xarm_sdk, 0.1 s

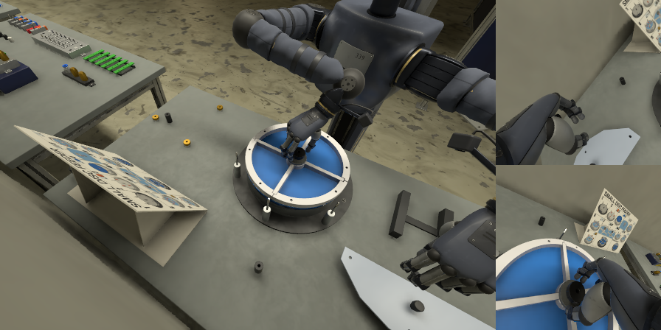R 419 102 130, 0 -1 -100, 97 -25 0, 51, tips 15 14 124, 24 80 125, 6 80 125, -10 40 64, -21 39 60. L 520 451 242, 0 0 -100, -100 -1 0, 24, tips 15 -27 125, 24 -66 126, 6 -66 125, -10 -40 66, -22 -39 60. Base. Camera 812 346 641, -38 -47 -80, -79 61 1
right.set_servo_cartesian([419.0, 102.5, 130.4, 180.0, 0.4, 75.6])
right.set_gripper_position(450)
right.move_thumb(14.8, 13.8, 124.3)
right.move_index(23.8, 79.5, 125.4)
right.move_middle(6.0, 79.7, 125.2)
right.move_ring(-9.9, 40.2, 64.3)
right.move_little(-21.2, 38.8, 59.5)
left.set_servo_cartesian([520.2, 451.2, 242.5, -179.8, 0.1, -89.7])
left.set_gripper_position(210)
left.move_thumb(15.0, -27.3, 124.5)
left.move_index(24.0, -65.6, 125.6)
left.move_middle(6.0, -66.4, 125.3)
left.move_ring(-10.0, -40.0, 65.5)
left.move_little(-21.6, -39.3, 59.5)
base.move(0.0, 0.0, 0.0)

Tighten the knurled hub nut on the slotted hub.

right.set_servo_cartesian([418.4, 100.8, 131.3, 180.4, 0.2, 99.6])
right.set_gripper_position(455)
right.move_thumb(14.4, 13.3, 124.3)
right.move_index(23.7, 79.2, 125.3)
right.move_middle(6.0, 80.2, 125.1)
right.move_ring(-9.9, 40.2, 66.3)
right.move_little(-21.0, 38.8, 59.7)
left.set_servo_cartesian([520.3, 450.5, 242.8, -179.8, 0.1, -89.7])
left.set_gripper_position(211)
left.move_thumb(15.2, -27.0, 124.5)
left.move_index(24.0, -65.7, 125.6)
left.move_middle(6.0, -66.5, 125.3)
left.move_ring(-10.0, -40.1, 65.7)
left.move_little(-21.5, -38.8, 59.6)
